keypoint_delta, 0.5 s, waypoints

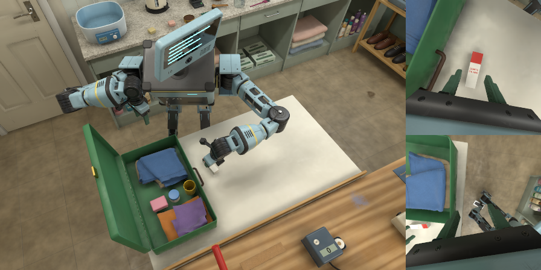R -323 1037 850, 0 100 -1, -71 0 71, 64. L 9 1169 679, -19 95 25, 79 0 61, 52. Base. Camera 1240, -2 81 58, 100 3 0

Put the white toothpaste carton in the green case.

R500500500 L493553510502501500501501501 B500500500
